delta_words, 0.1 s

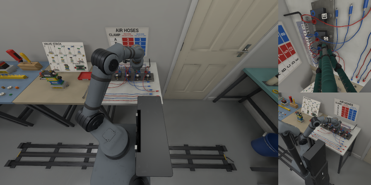R -27 544 683, -5 86 51, 59 44 -67, 22. Base. Head -89 52. Camera 1547, 0 79 62, 100 0 0

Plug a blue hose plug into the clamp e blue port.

R left 48 up 5 near 26 tipnear 10 cw 9 tipleft 10 close 1 B500500500 E501500
